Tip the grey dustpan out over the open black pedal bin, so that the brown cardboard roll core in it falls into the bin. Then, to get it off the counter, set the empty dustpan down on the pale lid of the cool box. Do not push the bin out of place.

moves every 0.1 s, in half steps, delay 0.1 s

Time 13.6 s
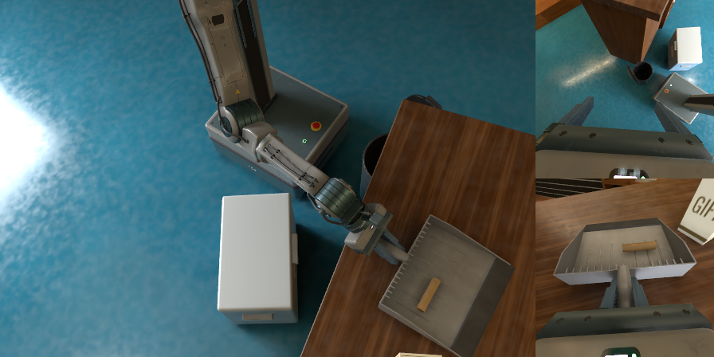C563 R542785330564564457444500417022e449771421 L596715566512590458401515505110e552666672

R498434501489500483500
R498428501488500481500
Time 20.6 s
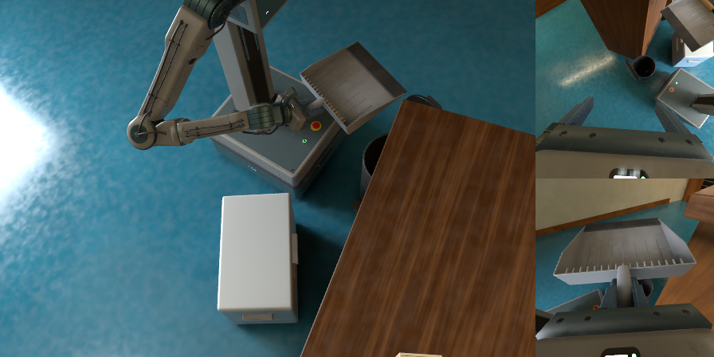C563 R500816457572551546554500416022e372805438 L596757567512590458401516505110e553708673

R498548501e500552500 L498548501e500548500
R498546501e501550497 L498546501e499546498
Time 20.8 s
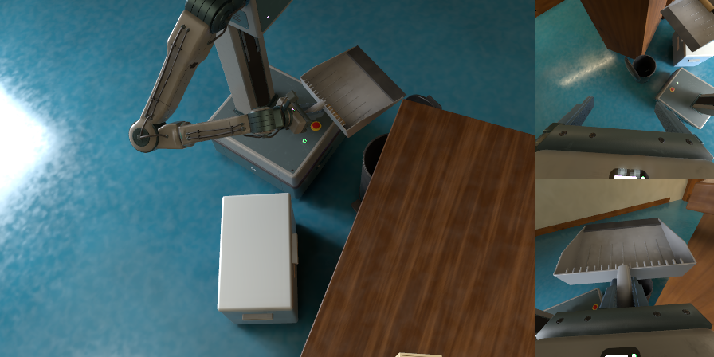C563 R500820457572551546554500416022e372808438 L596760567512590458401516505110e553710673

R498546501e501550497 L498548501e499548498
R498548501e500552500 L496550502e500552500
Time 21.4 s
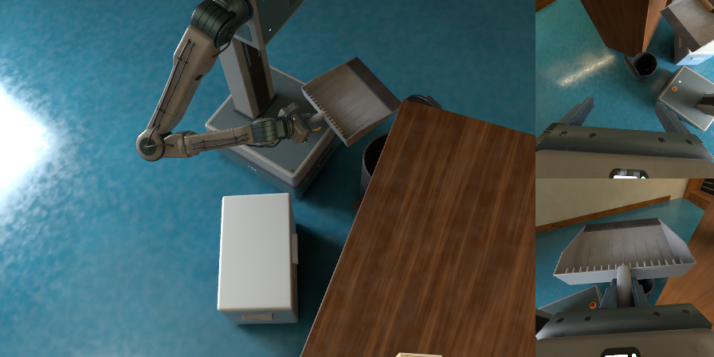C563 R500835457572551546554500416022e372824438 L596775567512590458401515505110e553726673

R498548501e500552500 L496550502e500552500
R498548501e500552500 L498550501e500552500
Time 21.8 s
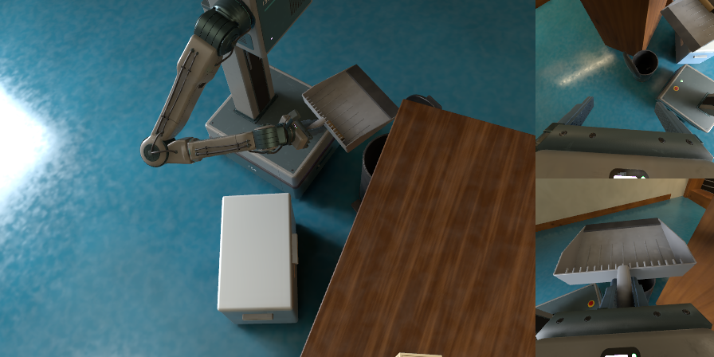C563 R500844457572551546554500416022e372833438 L596784567512590458401516505110e553735673

R498546501e500550500 L498546501e500548500
R498544501e502548499 L498544501e499546498
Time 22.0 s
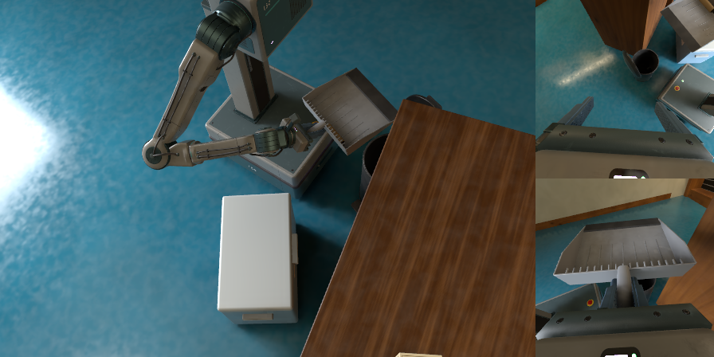C563 R500849457572551546554500416022e372838438 L596789567512590458401515505110e553740673

R498540501e502544495 L498540501e496540497
R498532501e500538487 L496534502e491528496
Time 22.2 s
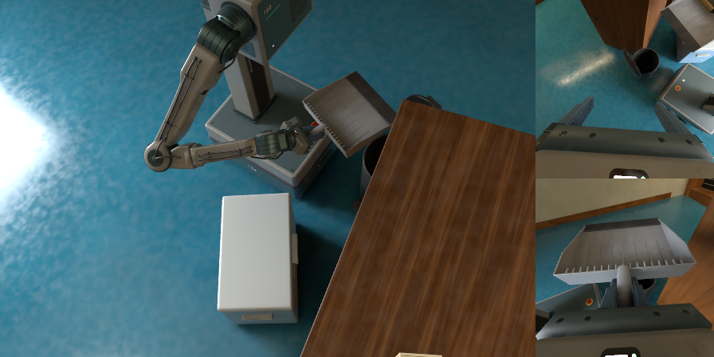C563 R500852457572551546554500416022e372840438 L596792567512590458401516505110e553742673

R498522501e501528488 L496524502e492520497
R498512501e502520495 L498514501e496512497
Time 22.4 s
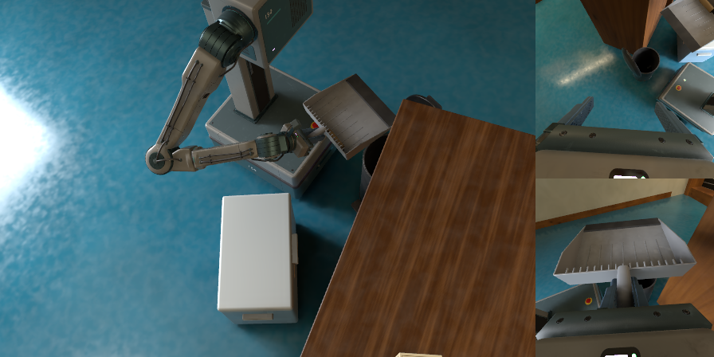C563 R500855457572551546554500416022e371845436 L596796567512590458401515505110e552746672

R498504501e501512502 L498506501
Re502506504
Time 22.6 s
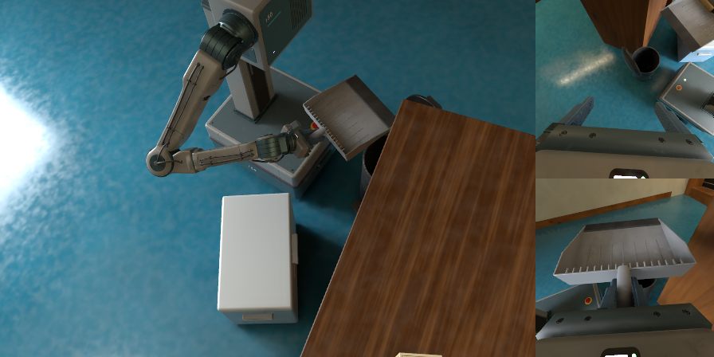C563 R500856457572551546554500416022e372845436 L596796567512590458401516505110e552746672

hold
hold
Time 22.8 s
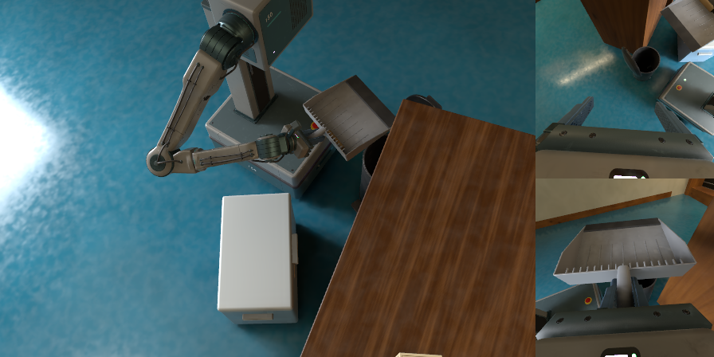C563 R500856457572551546554500416022e372845436 L596796567512590458401516505110e552747672

hold
R499514503501502497500
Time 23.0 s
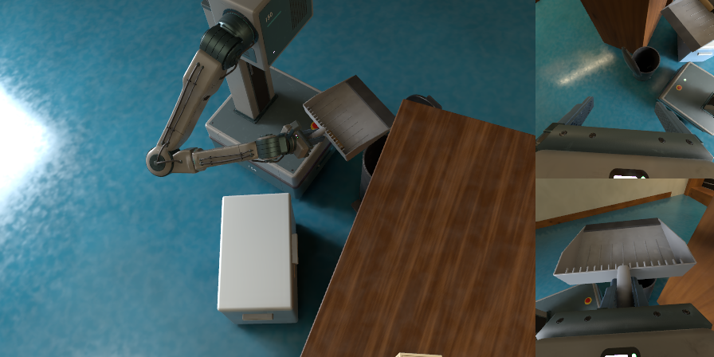C563 R500856457573551546554500416022e371845436 L596796567512590458401516505110e552747672

R499534503500504500500
R500568504500508500500
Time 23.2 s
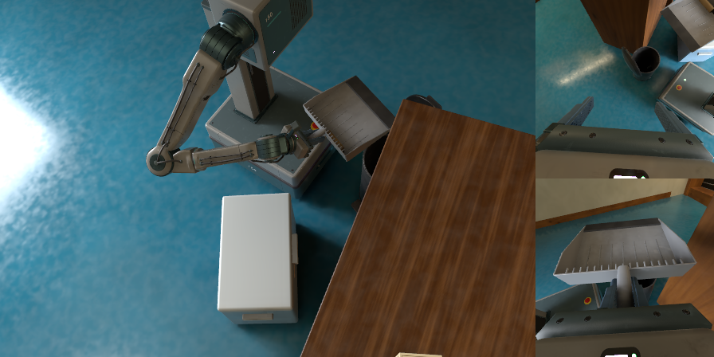C563 R500859457573551545553500415022e371848439 L596797567512590458401515505110e552747672

R501594506500512500500
R500616509501514502500
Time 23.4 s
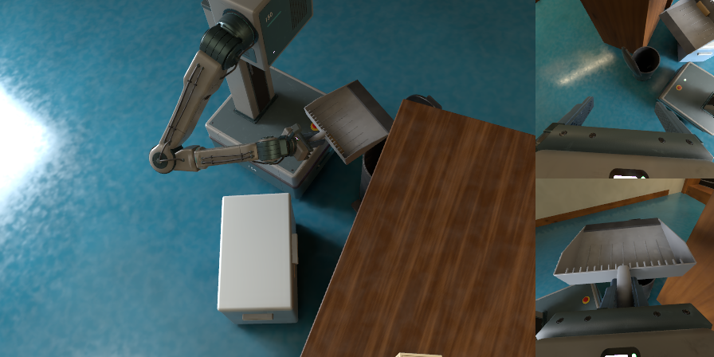C563 R500867458574552543550500413022e371855447 L596797567512590458401515505110e552747672

R500624509497514504500
R497628508496514509500
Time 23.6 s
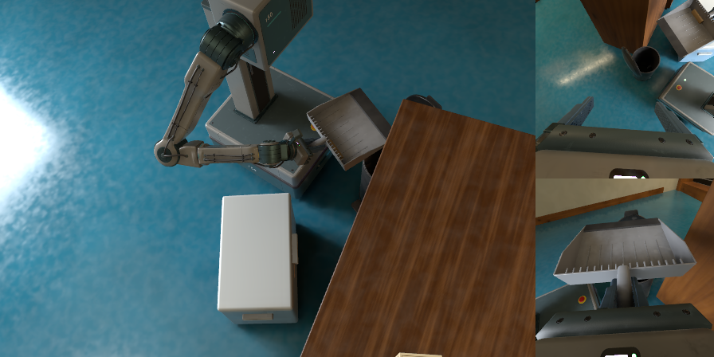C563 R500875458575553540547500412022e372859453 L596796567512590458401515505110e552747672

R498624505493514513500
R500604504490510521500
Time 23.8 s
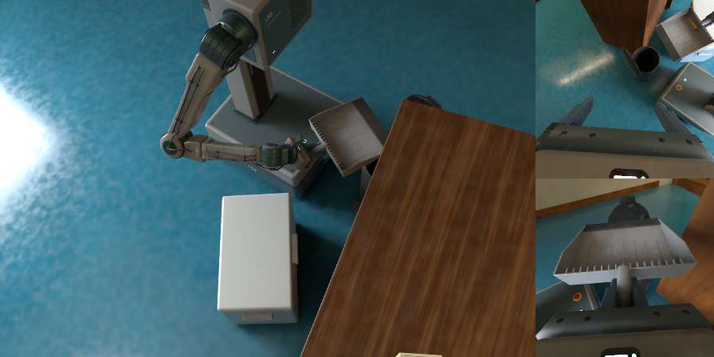C563 R500890459574557534542500409022e375868470 L596797567512590458401515505110e552747672

R505576504486506530500
R509546504484502535500
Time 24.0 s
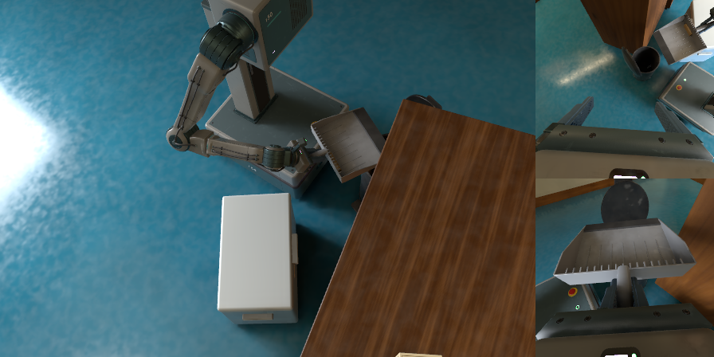C563 R500898459569565530540500408022e380873478 L596796567512590458401516505110e552746672

R514528506485502537500
R520514508484502535500
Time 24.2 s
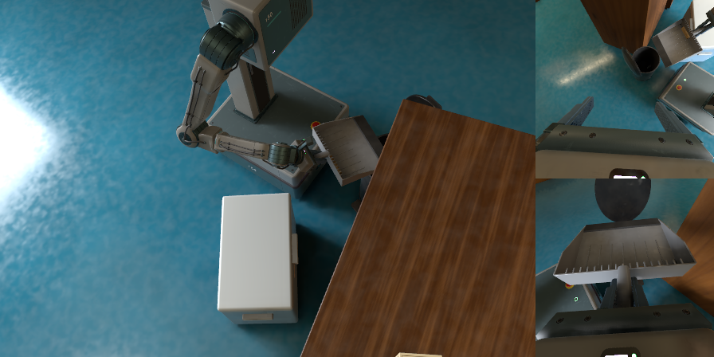C563 R501901459563573527540500408022e384876481 L596797567512590458401515505110e552746672

R523510511484500535500
R529504512484500535500
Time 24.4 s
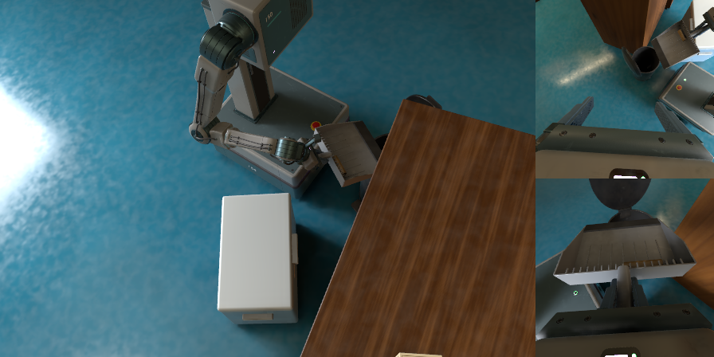C563 R503903460554581523539500408022e394881487 L596797567512590458401515505110e552746672

R532502515486500534500
R537494515485500532500
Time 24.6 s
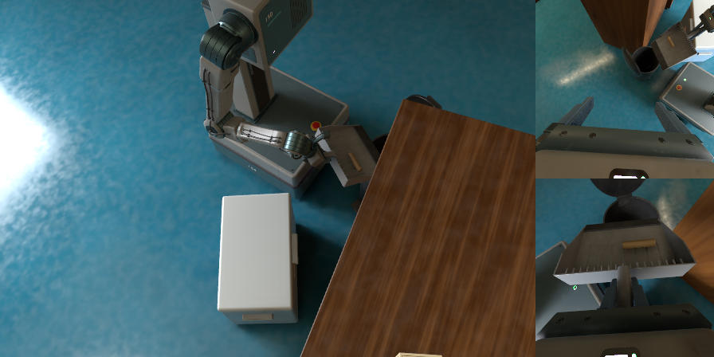C563 R506903461541589517539500408022e413886499 L596797567512590458401515505110e552747672

R536490518486500530500
R530486514489500523500
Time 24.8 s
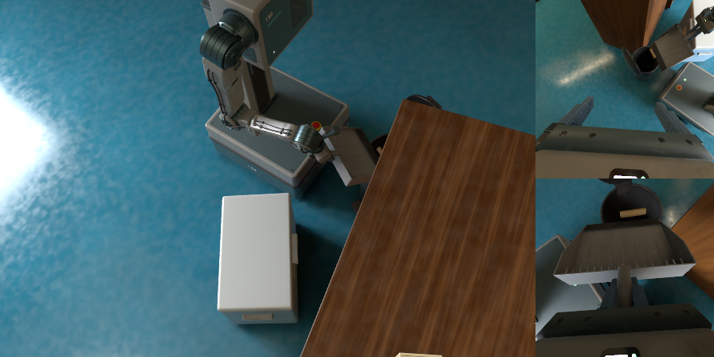C563 R510903463531594513539500408022e427887507 L596797567512590458401515505110e552747672

R522488511495500516500
R512492505497500508500
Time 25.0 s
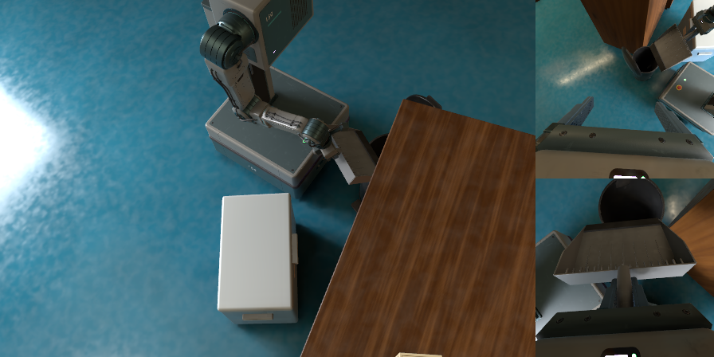C563 R511902464526596511539500408022e432886511 L596797567512590458401515505110e552746672

hold
hold
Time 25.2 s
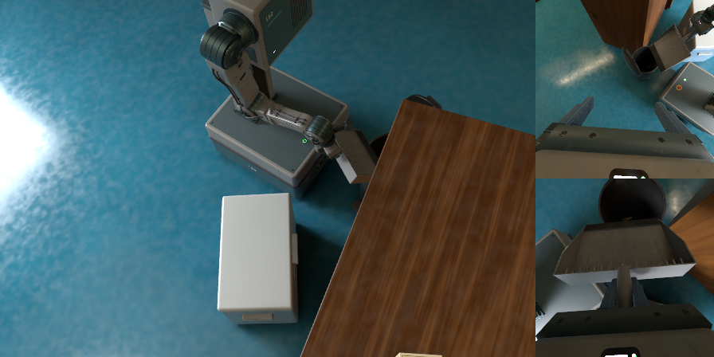C563 R513902464523597510539500408022e438885514 L596797567512590458401515505110e552746672

hold
hold
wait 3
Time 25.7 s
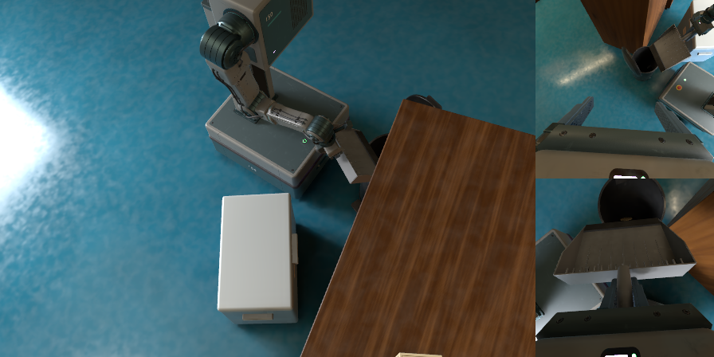C563 R513902464524597510539500408022e438885514 L596797567512590458401515505110e552746672

R499498498
hold
hold
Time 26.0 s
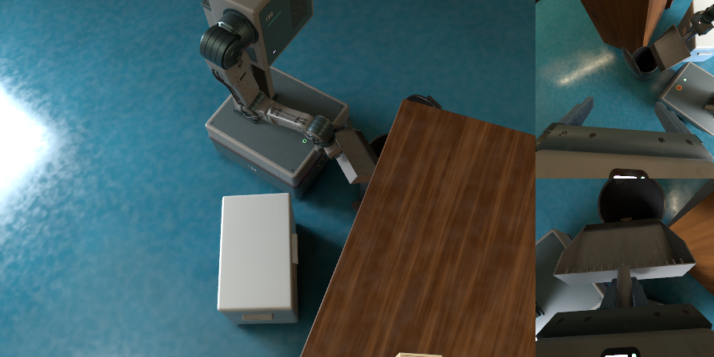C563 R513902464524597510539500408022e438885514 L596797567512590458401515505110e552746672

hold
R494498496502504495500
R485500492503510492500
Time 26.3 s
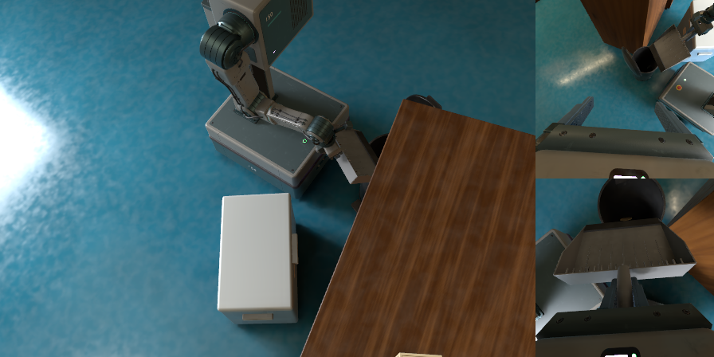C563 R513902464524597510539500408022e437885513 L596797567512590458401515505110e552746672

R469506482503522489500
R458510474504530487500
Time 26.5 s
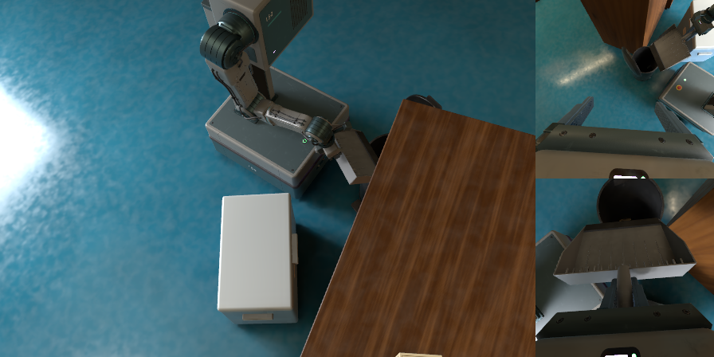C563 R511903463527596510536500407022e432886511 L596797567512590458401515505110e552746672

R448512468504538482500
R444512466505540479500
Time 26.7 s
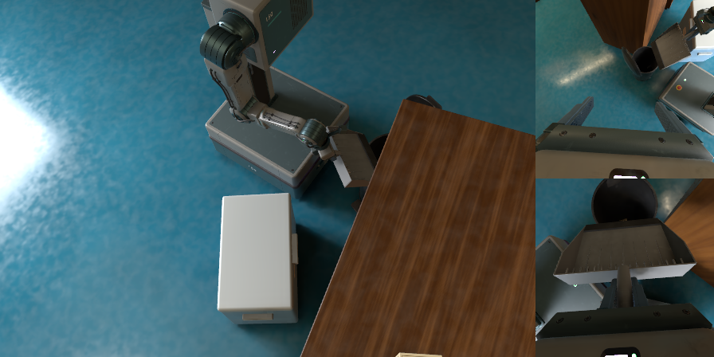C563 R508904461532595508526500403022e421886507 L596797567512590458401515505110e552747672

R442512465503542480500
R442512465503542480500
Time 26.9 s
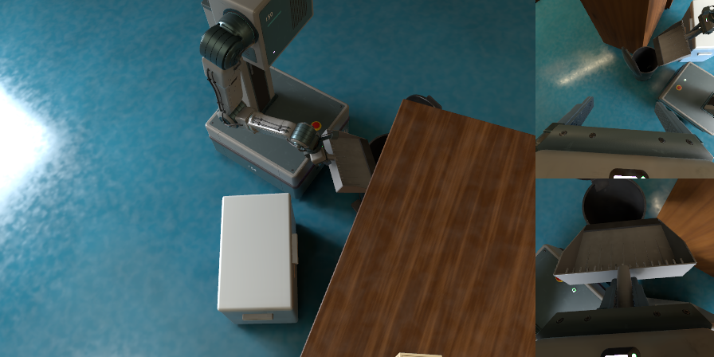C563 R503905458538592505513499401022e408885502 L596797567512590458401515505110e552747672

R441512463502542481500
R440512461500542482500
